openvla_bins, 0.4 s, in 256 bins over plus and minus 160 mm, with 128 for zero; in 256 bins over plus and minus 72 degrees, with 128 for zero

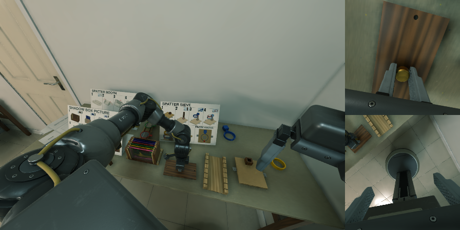R 210 109 200, 0 76 65, 81 38 -44, 110. L 48 324 783, 0 76 65, 15 -64 75, 23. Base. Head 36 40. Camera 779, 0 -76 -65

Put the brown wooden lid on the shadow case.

128 128 128 128 128 128 255 128 83 90 128 128 128 0 128 128 128 128 128
